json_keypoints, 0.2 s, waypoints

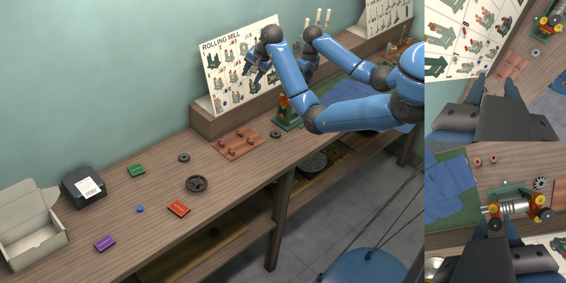R 663 -116 181, 0 0 -100, 1 100 0, 37. L 696 176 317, 39 -2 -92, -88 -30 -36, 44. Base. Camera -271 1177 1224, 57 -48 -67, -64 -77 1
{"right": {"points": [663.3, -116.4, 300.7, 662.7, -144.6, 180.6, 663.2, -87.8, 180.7]}, "left": {"points": [649.4, 179.4, 427.7, 667.6, 166.8, 305.5, 723.8, 186.2, 328.5]}, "base": [0.0, 0.0, 0.000]}

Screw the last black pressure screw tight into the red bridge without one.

{"right": {"points": [663.4, -116.4, 300.7, 662.8, -126.2, 180.7, 663.1, -106.2, 180.8]}}
